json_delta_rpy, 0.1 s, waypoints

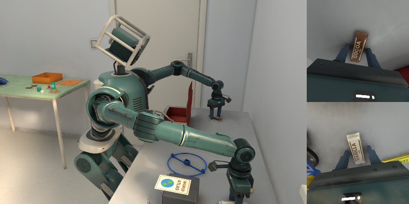R 576 -365 15, 0 0 -100, -18 98 0, 52. L 505 393 12, 1 -1 -100, -70 -71 0, 51. Base. Camera 468 -1032 611, -24 91 -34, 97 26 -1

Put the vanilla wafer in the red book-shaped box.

{"right": {"position": {"x": -0.1, "y": -0.7, "z": 0.6}, "rotation": {"roll": 0.2, "pitch": 0.2, "yaw": -0.4}, "grip": 0.27}, "left": {"rotation": {"roll": 0.3, "pitch": 0.0, "yaw": -0.8}, "grip": 0.27}, "base": {"forward": 0.3, "left": 0.3, "turn_left": 0.0}}
